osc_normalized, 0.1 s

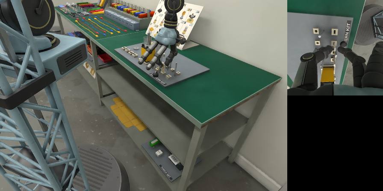R 479 -333 881, -7 5 -100, -82 56 8, 15, tips 0 -21 176, 30 122 159, 0 18 178, -30 125 157. Camera -335 -523 1288, 75 27 -60, 36 -93 2

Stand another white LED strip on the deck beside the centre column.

[0.000, 0.000, 0.000, 0.000, 0.000, 0.000, 0.84, 0.000, 0.021, -0.001, 0.000, -0.008, 0.003, 0.000, -0.021, -0.001, 0.000, 0.000, 0.000]
